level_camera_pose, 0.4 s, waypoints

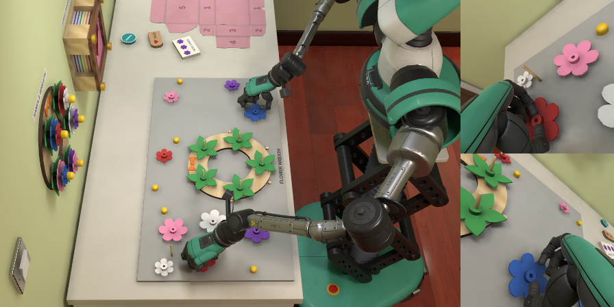R 116 1465 1408, -1 100 0, -100 -1 10, 16, tips 17 25 106, 17 68 108, 6 44 74, -10 40 66, -21 39 60. L -44 1477 846, 0 100 -1, 98 0 17, 6, tips 18 -30 106, 18 -60 108, 6 -44 71, -10 -41 62, -21 -40 57. Base. Camera 1491, 2 77 64, 100 -2 0
R529866602499600500400499510016t500500500i500500500m500500500r500500500l500500500 L489869461500600499598500517006t500500500i500500500m500500500r500500500l500500500 B500500500

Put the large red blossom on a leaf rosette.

Rt501500500 L489857500500600499600500490006t500500499i500501499
